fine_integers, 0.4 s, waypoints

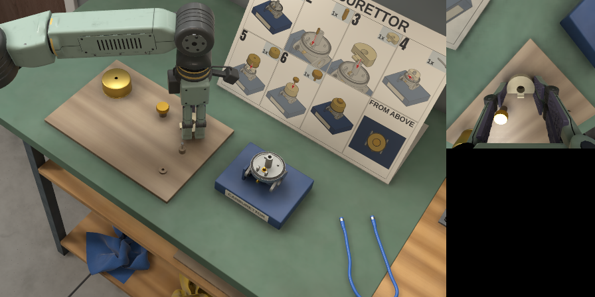R 714 -253 30, 0 0 -100, -91 -41 0, 49. Base. Camera -55 -486 1014, 59 12 -80, 29 -96 6
71400,-25292,3047,-26388,17037,-32,4890,0,0,0

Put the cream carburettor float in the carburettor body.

70858,-26323,8630,-27322,15476,33,4399,11,17,0
